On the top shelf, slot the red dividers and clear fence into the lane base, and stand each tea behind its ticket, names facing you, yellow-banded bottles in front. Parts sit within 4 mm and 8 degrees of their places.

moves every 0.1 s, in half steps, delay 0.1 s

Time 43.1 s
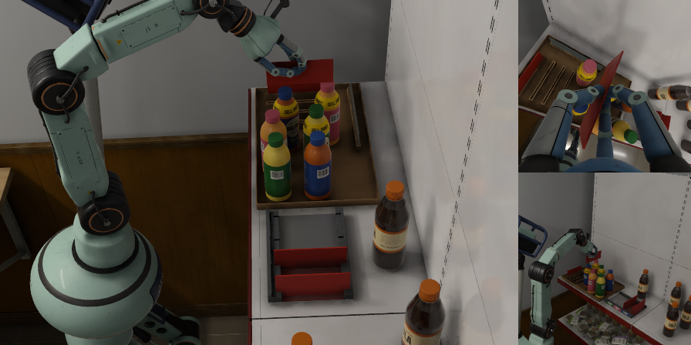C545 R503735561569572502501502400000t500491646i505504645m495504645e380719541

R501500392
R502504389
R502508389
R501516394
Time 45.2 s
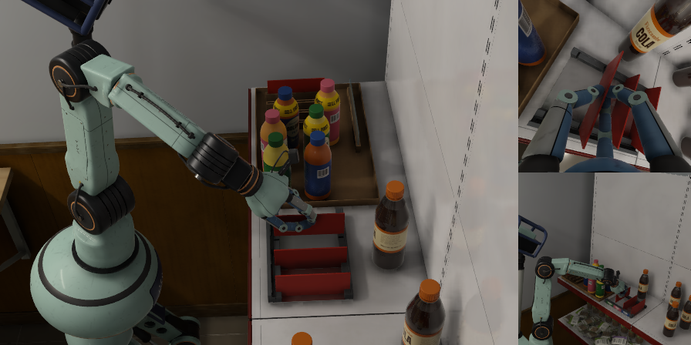C545 R504777495569572500500500400000t500491646i505504645m495504645e394719549

R500510502498498502500
R500512500498498502500
R500512500
R498512500
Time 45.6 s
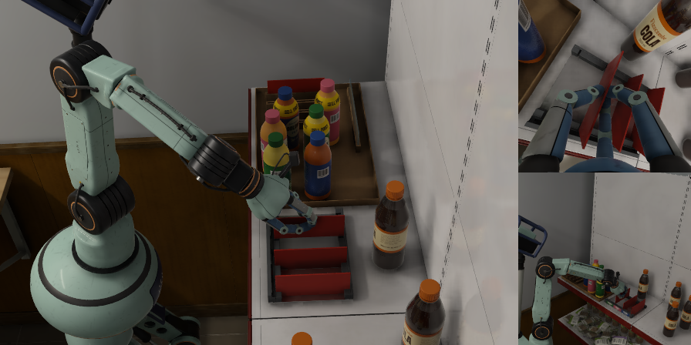C545 R504779496568573501502499400000t500491646i505504645m495504645e395719548

R498512500
R500512500
R500510500
R500510500
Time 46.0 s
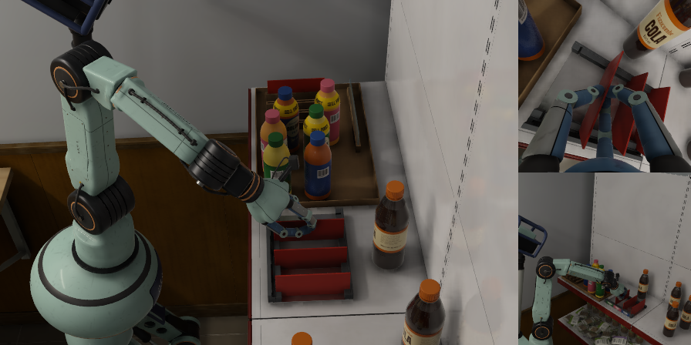C545 R504782496568573501502499400000t500491646i505504645m495504645e395719548

R500512500
R500512500
R500508500
R500504500
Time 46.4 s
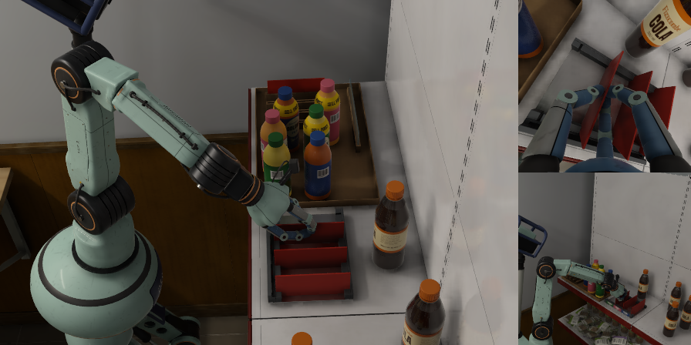C545 R504784496568573501502499400000t500491646i505504645m495504645e395719548

R500504500
hold
Rt500524484
hold
R500500500
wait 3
Rt500523485i473483476m527484476
Rt500512494i486491490m514491490
Rt500499500i501500500m499500500
Rt500498500i503501500m497501500
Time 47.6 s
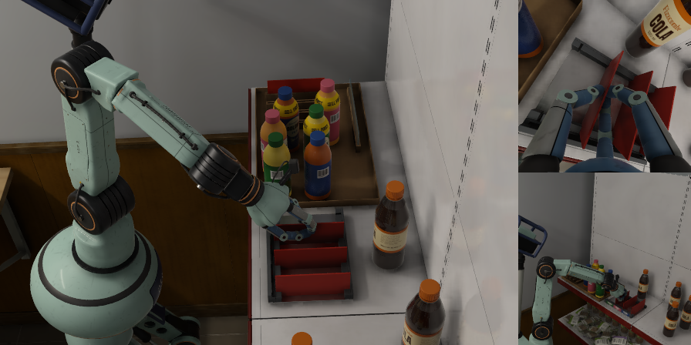C545 R504784496568573501502499400000t500490646i506504646m495504646e395719548

Rt500496500i505502500m495502500
Rt500494499i507503500m492503500
Rt500493500i507503501m492503501
Rt500497500
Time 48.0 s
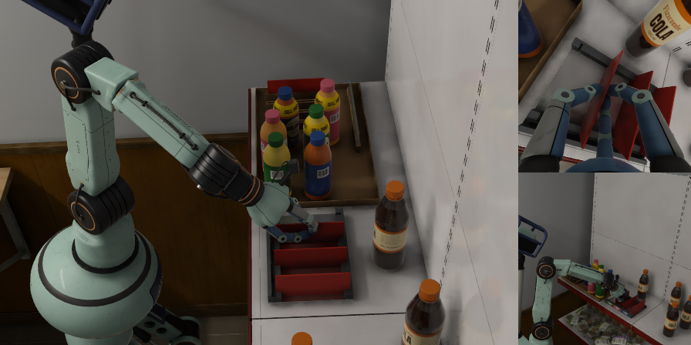C545 R504784496568573501502499400012t500484646i511507646m489507646e395719548

hold
hold
R500486500m500501500
R500468500
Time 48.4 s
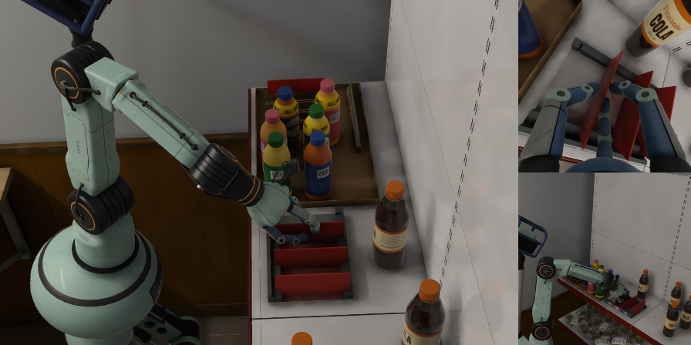C545 R504784496568573501502499400018t500483646i515508647m485508647e395719548

R500456502
R501450506
R500446522
R500446541m500499500
